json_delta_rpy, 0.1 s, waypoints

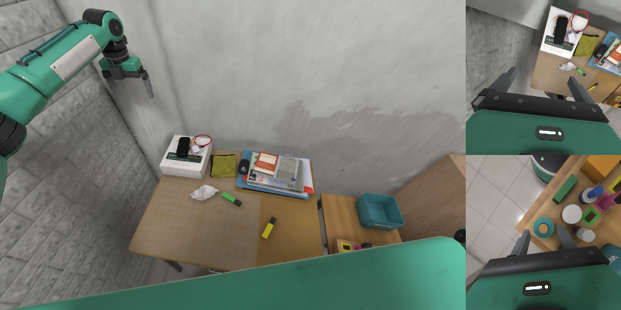R 139 -650 93, -18 30 -94, 85 53 0, 57. L 772 246 474, 1 1 -100, -20 -98 -1, 110. Base. Head -8 50. Camera 131 -13 858, 63 -9 -77, -15 -99 0

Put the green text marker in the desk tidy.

{"right": {"position": {"x": 13.0, "y": 14.1, "z": 27.8}, "rotation": {"roll": 1.1, "pitch": 0.4, "yaw": -4.0}}, "left": {"position": {"x": 0.2, "y": 0.5, "z": -0.2}, "rotation": {"roll": 0.0, "pitch": -0.2, "yaw": 0.6}}, "base": {"forward": 0.4, "left": 0.0, "turn_left": 0.0}, "head": {"pan": -0.3, "tilt": 0.0}}
